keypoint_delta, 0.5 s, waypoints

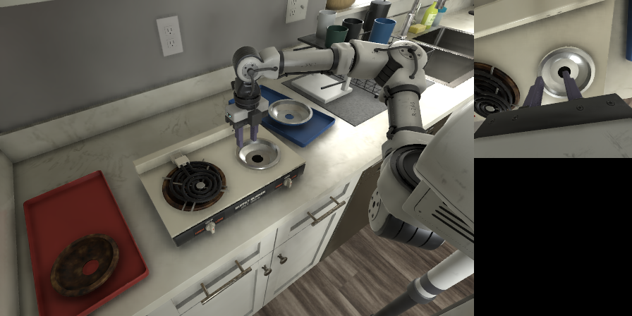R 22 474 568, 0 100 -1, 83 0 56, 38. Base. Camera 585, -1 69 72, 100 1 0

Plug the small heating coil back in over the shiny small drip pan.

R330491439494500497506499506 B500500500
